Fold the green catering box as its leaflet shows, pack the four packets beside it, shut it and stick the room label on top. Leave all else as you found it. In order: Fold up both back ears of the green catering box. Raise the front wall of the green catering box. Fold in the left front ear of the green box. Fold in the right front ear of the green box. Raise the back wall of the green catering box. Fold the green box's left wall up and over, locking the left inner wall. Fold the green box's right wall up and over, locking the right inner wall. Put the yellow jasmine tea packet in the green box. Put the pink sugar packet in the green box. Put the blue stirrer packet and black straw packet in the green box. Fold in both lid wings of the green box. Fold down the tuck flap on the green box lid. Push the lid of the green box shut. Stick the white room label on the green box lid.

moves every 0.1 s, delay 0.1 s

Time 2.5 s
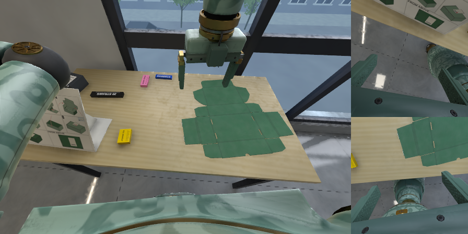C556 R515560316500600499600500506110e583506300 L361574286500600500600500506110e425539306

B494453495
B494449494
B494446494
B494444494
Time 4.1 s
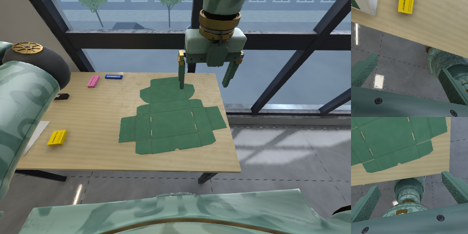C556 R515560316500600499600500506110e585506300 L361574285500600500600500506110e427540305

hold
hold
hold
hold
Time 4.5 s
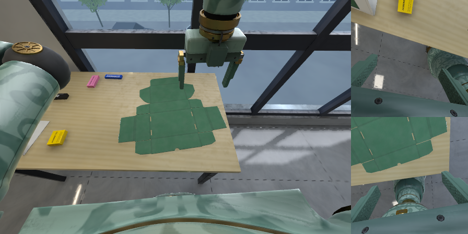C556 R515560316500600499600500506110e586506300 L361574285500600500600500506110e428539306

hold
L498500496498500501500
L495500491495499503500
L493499486492499505500e499510499
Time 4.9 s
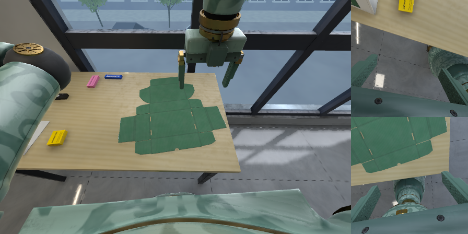C556 R515560316500600499600500506110e586506300 L360574284499600498600501506110e428540306

L490498481489498507500e500513499
L486496477486498510500e498518498
L483494472483498512500e500524498
L481488469480497515500e499527496
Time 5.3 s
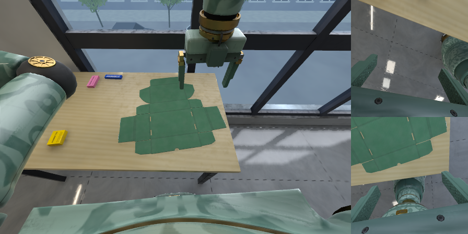C556 R515560316500600499600500506110e585506300 L355573276487597480599514507110e427546305

L479482468477498518500e499532494
L477474470474499521500e500536491
L476466473473500525500e500539488
L477458479471501528500e500542485
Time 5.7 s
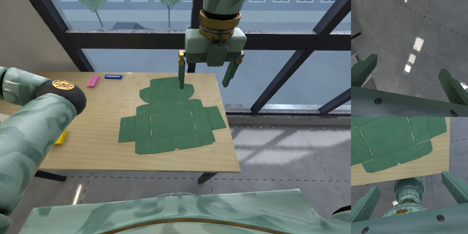C556 R515560316500600499600500506110e585506300 L345564262463577448590543499110e426559302

L480449489470504531500e499545481
L484442503469508534500e500546476
L490438520468512536500e500547471
L499439538468516537500e500547466
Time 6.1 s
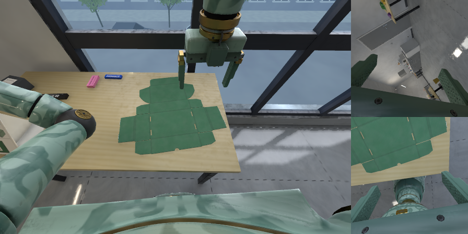C556 R515560316500600499600500506110e585506300 L337541260433522429560573466110e426577295

L510445558468522538500e500546461
L523456578468529537500e501545455
L538473594467535535500e501543449
L555497604466540531500e501539444
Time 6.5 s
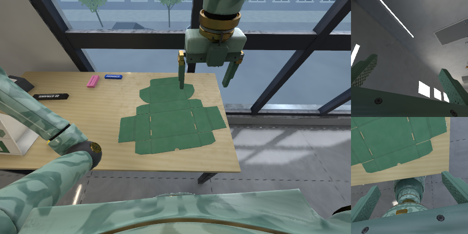C556 R515560316500600499600500506110e585506300 L344520288420452464498563422110e426596279

L571524609466545526500e501534441
L581547602467549519500e501527442
L583560587469548512500e501519450
L579563569472545507500e501512463
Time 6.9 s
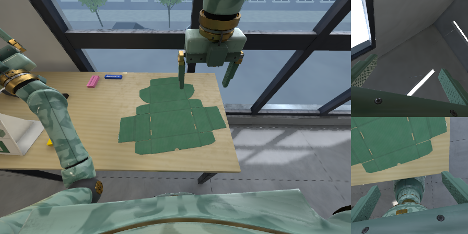C556 R515560316500600499600500506110e585506300 L375533333444429543430512430110e427610255

L576559557474542504500e500506477
L581551552474538508500e497502492
L596542551474535519500e492497509
L613537549477532536500e487491526
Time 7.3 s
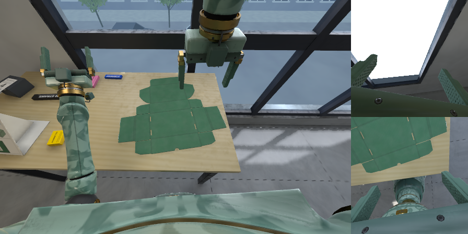C556 R515560316500600499600500506110e585506300 L410556358492452587403484482110e427614245

L621537541483530551500e481485538
L614544526489529560500e478480542
L594555511493529562500e477476541
L567564500496529562500e477473538
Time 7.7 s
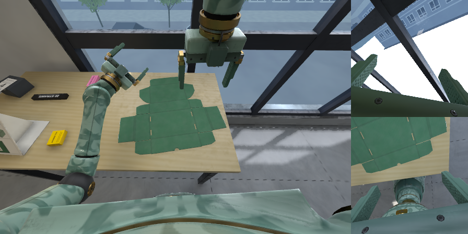C556 R515560316500600499600500506110e585506300 L460575373553493585444423529110e421608259

L540569493497528561500e477472534
L514569490498527558500
L490565489498526554500
L471558490497524550500
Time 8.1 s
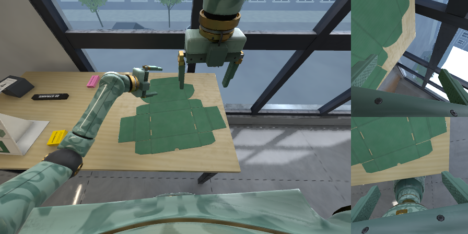C556 R515560316500600499600500506110e585506300 L474605370563551558536414537110e412597273

L459548490496522546500
L453537491494519540500e486475517
L453526492493515534500e487476515
L459516492493511527500e490480511
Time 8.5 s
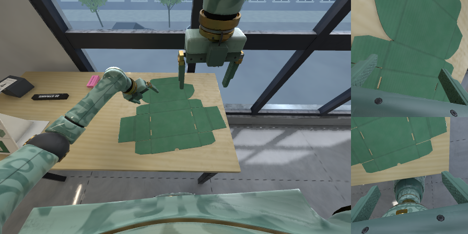C556 R515560316500600499600500506110e585506300 L456625366532587538588458521110e406586281

L469509492494506520500e493484508
L480504493496503514500e495487506
L486502495497501510500e496490505
L490501496497500506500e497492504
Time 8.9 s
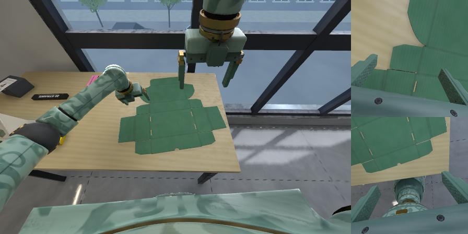C556 R515560316500600499600500506110e585506300 L444629363509595529598486515110e402579285

L494500497498500504500
L497499498
hold
hold
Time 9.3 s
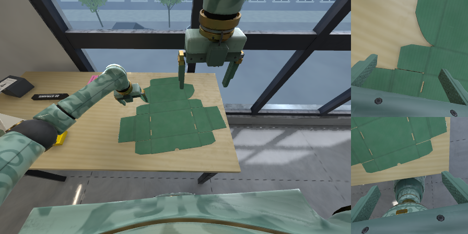C556 R515560316500600499600500506110e585506300 L442629362505596527599491515110e401577286

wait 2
R498500499499502501500
R495501499497505503500
R493502499496507505500e501505502
R490502499494510507500e502504501
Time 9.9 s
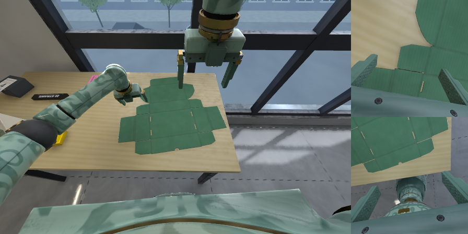C556 R514560316498600497600502502110e585507300 L442629362505596527598491515110e401577286

R487502498492514508500e501508503
R484502499490517509500e502512504
R481501500488520511500e502513504
R479500501485524512500e502513504
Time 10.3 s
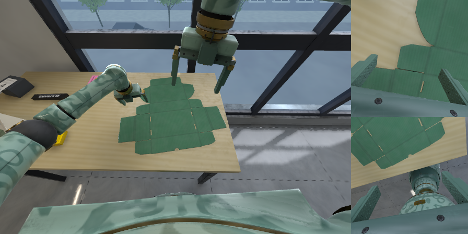C556 R508561315485598488597512481110e586511302 L442629362505596527598491515110e401577286

R477497502482527513500e503515504
R475495505479529513500e504518504
R474493510476532514500e503522505
R474490516472535514500e506523503
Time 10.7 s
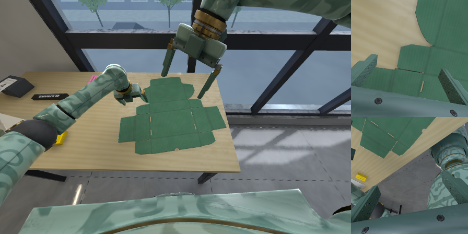C556 R498560317460588473579518441110e587517304 L442629362505596527598491515110e401577286

R476488521468537514500e505524503
R478486528463539514500e505524502
R481485537459541515500e506527501
R485485547454542516500e506530500
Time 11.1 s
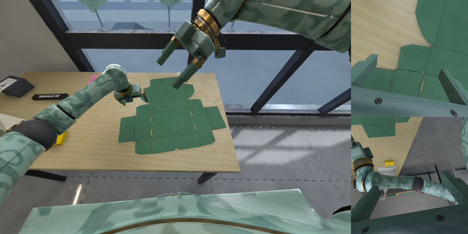C556 R487555326428562468533490406110e588527305 L442629362505596527598491515110e401577286

R491487557448542519500e504532500
R496492564447541522500e501534500
R501500565450538524500e500535499
R505511563454534524500e497534498
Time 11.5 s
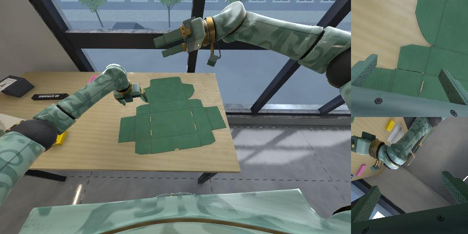C556 R482550350403521491491427432110e589540305 L442629362505596527598491515110e401577286

R510524561457533522500e495534498
R516539559457532519500e494534496
R523555555455532517500e493534495
R528568547454532515500e494532493
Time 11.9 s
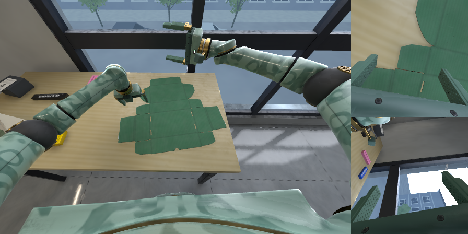C556 R487559377406497534502400498110e587554305 L442629362505596527598491515110e401577286

R529577536452531514500
R525573524451530514500
R517557513451528514500
R507538502454525515500e489508501
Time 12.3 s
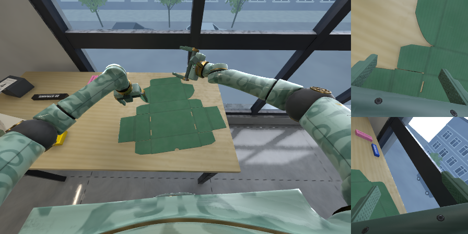C556 R498590394429517568536426556110e583566302 L442629362505596527598491515110e401577286

R499523494458522514500
R495517487461519512500
R497515484464518509500
R504517482468517505500e492502502
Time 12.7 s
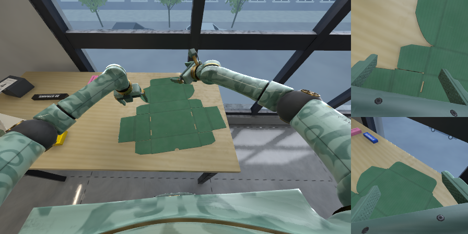C556 R499603393445550567568481571110e579567303 L442629362505596527598491515110e401577286

R514519484472517501500e494506500
R524523486475516498500e496506499
R530524488479515495500e497506498
R535525489482514493500e498508496
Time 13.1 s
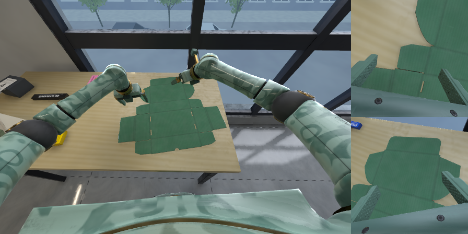C556 R504611386457574552584512552110e577569303 L442629362505596527598491515110e401577286

R536524489484513493500e499508496
R535521489486512493500e500507497
R531518488488511493500e500507497
R527515488489509493500e500506497
